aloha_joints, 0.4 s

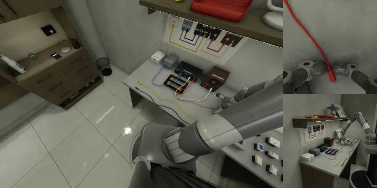R joints 57 34 9 110 -19 41 -12, 400 -397 6, 2 -2 -100, 74 -67 3, 11, tips 0 -18 158, 30 125 157, 0 16 160, -30 122 160. Torso joints 667. Base. Camera 7 168 740, 51 9 -86, 18 -98 0
[0.996, 0.592, 0.157, 1.912, -0.323, 0.718, -0.210, 0.07, 0.000, -0.018, 0.158, 0.030, 0.125, 0.157, 0.000, 0.016, 0.160, -0.030, 0.122, 0.160, 0.667, 0.000, 0.000, 0.000]

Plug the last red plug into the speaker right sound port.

[0.996, 0.591, 0.156, 1.912, -0.323, 0.718, -0.210, 0.00, 0.000, -0.014, 0.158, 0.030, 0.125, 0.157, 0.000, 0.008, 0.160, -0.030, 0.125, 0.157, 0.667, 0.000, 0.000, 0.000]
